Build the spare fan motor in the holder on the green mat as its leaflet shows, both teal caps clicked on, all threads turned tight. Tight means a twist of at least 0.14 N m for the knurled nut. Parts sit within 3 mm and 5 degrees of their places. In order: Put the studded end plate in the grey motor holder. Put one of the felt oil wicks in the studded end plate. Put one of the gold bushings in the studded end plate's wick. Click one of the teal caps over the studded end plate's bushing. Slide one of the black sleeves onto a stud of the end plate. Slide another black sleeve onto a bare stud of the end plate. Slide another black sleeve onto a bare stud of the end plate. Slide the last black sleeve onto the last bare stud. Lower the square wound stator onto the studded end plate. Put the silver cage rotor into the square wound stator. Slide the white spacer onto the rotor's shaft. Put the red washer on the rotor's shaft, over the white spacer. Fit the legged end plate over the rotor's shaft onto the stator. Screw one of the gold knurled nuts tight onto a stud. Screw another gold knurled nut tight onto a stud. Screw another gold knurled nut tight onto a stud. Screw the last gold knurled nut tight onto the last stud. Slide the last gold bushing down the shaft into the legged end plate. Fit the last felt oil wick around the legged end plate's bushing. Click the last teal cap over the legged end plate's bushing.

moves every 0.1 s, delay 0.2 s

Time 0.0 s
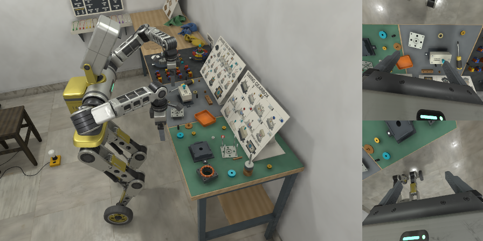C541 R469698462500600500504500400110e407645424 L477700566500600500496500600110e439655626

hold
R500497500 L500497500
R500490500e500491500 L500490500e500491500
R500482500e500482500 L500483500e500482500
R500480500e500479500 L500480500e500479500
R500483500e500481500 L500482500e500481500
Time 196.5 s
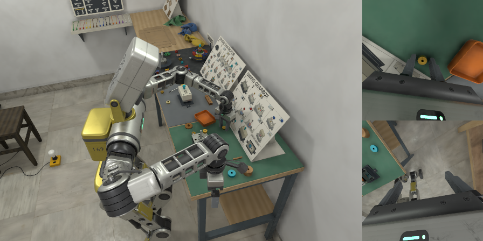C541 R516689377500600500500500400110e454636341 L547757522500600500434500575034e487689560

hold
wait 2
L499496497500494500500
L496493493500487500500
L494489488500480500500
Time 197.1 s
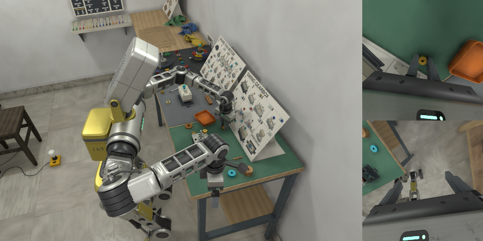C541 R516689377500600500500500400110e454636341 L547757522500600501434500575021e487689560

L492487486500474500500
L491485484499472500500
L490485484499471500500
L490485484500470500500
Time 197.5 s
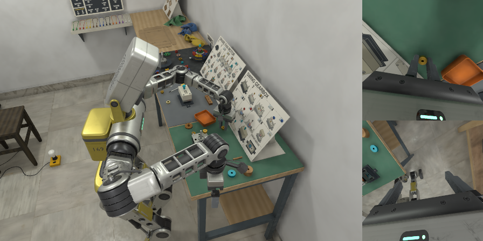C541 R516689377500600500500500400110e454636341 L545752517500600501415500553021e488688560

L491485483500470501500
L491485483500470501500
L490485484500471500500
L491485484500471500500
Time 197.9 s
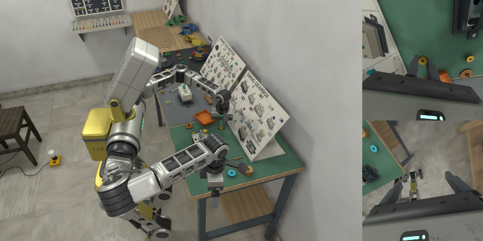C541 R516689377500600500500500400110e454636341 L541745510500600500401500511021e488686559

L491485483500470500500
L491485483500470500500
L490485484500470500500e506491493
L491485484500470500500
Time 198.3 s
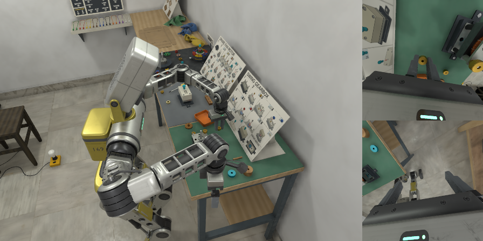C541 R516689377500600500500500400110e454636341 L537739502500600500406500466021e490684557

L491485484500470500500
L491485483500470500500
L490485483500471500500
L490485484500471500500
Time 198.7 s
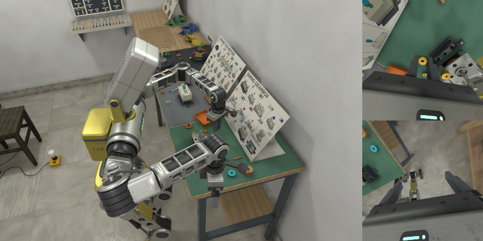C541 R516689377500600500500500400110e454636341 L533732495500600500431500428021e492681555

L491484484500470500500
L491485484500470500500
L491485483500470500500
L491485484500470500500
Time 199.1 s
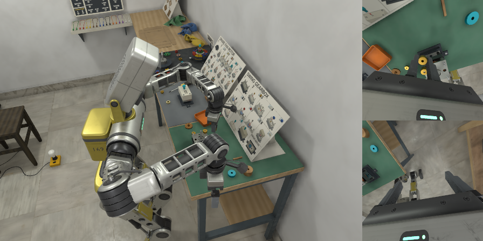C541 R516689377500600500500500400110e454636341 L529725488500600500470500405021e495678551

L490485484500471501500
L491486484500471500500
L491488484500471500500
L492497486500475500500
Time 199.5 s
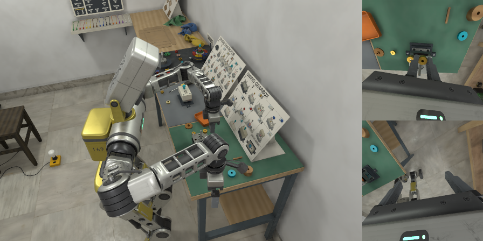C541 R516689377500600500500500400110e454636341 L525719480500600500514500401021e498675546

L494507490500481500500e503498493
L497512495500490500500
L499511498
L500507500
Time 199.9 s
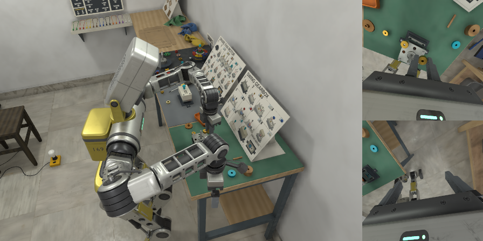C541 R516689377500600500500500400110e454636341 L522717474500600501550501413021e500672542

hold
hold
hold
hold
hold
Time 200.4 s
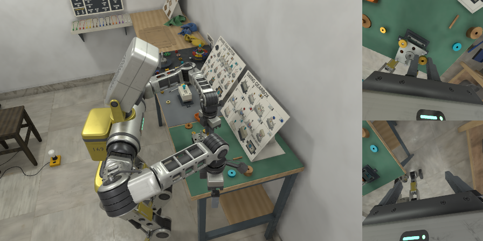C541 R516689377500600500500500400110e454636341 L521720474500600500552500414021e500674542

L500500500500499500500
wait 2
L500506500
L500512500500500499500
L500512500
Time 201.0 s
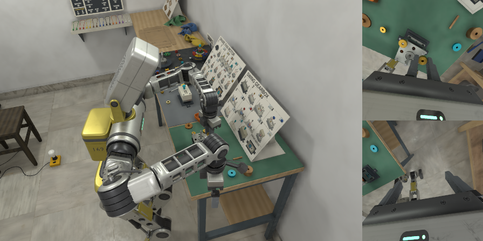C541 R516689377500600500500500400110e454636341 L521720474500600500552500415021e500674542

L500509500
L500508500
L500507500
L500507500
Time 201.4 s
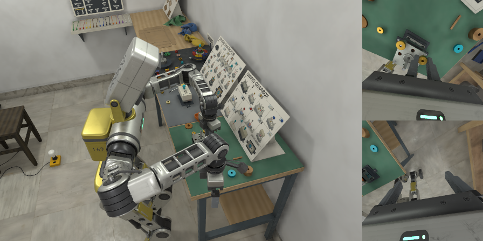C541 R516689377500600500500500400110e454636341 L521725474501600500553500415021e500676542

L500507500
L500505500
hold
hold
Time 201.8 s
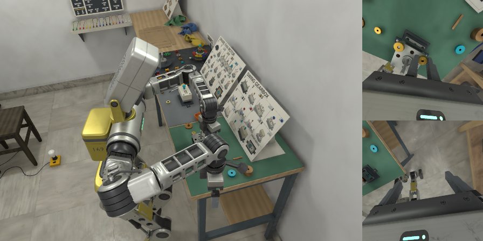C541 R516689377500600500500500400110e454636341 L521728474501600500552500415021e500677543

L501500500500517500500
L501500500499535499500
L501500500499546499500
L501500499500551500500
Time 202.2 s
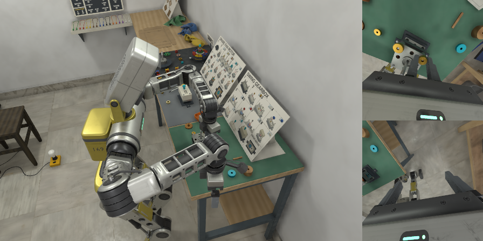C541 R516689377500600500500500400110e454636341 L521729474501600500543500410021e500678542

L501500499500553500500
L500500499499553500500
L500500499499553500500
L500500499500554500500e500499500
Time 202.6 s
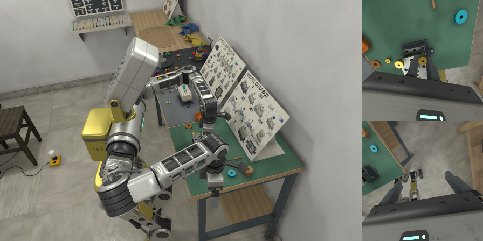C541 R516689377500600500500500400110e454636341 L521729474501600499470500405021e500679543

L500500499499554500500
L500500499499554500500
L500500499500554500500
L499500499500554500500
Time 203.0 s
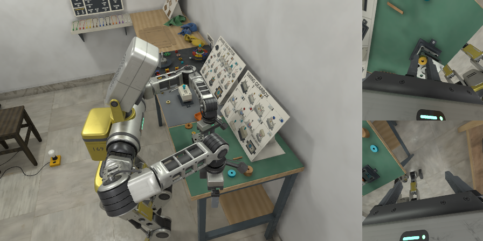C541 R516689377500600500500500400110e454635341 L521729474500600499410500456021e500679543

L499500499499553500500
L499500499499553500500
L499500499500554500500
L499500499500554500500e501498499
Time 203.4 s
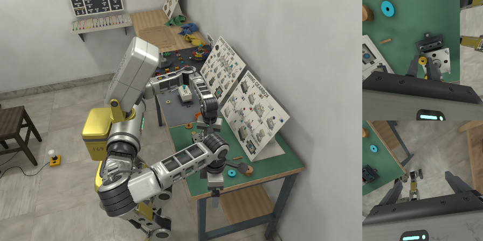C541 R516689377500600500500500400110e454635341 L521729474499600499407500536021e500680543

L499500500500554500500
L499500500500554500500
L499500500500554500500
L499500500500554500500
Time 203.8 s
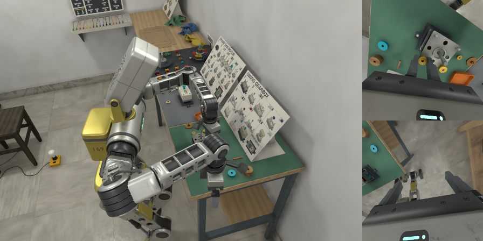C541 R516689377500600500500500400110e454635341 L521729474499600500463500593021e500679542

L499500500500554500500
L499501501500552500500
L499500501500548500500
L499500501500540501500
